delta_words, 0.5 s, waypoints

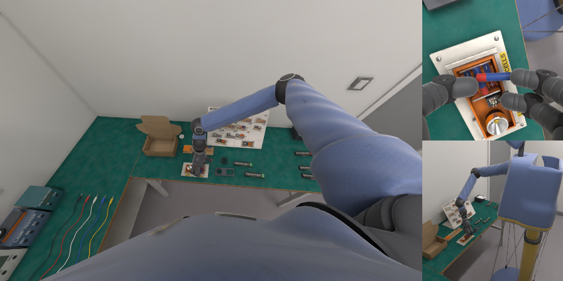R -77 891 377, -5 98 -20, -44 -20 -88, 30, tips 0 -28 160, 15 29 160, -15 20 158. Base. Head -5 55. Camera 935, 0 82 57, 100 0 0

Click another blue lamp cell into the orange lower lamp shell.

R left 2 near 4 tipaway 6 ccw 41 tipleft 7 close 16t500505497i500490496m500500500 B500500500
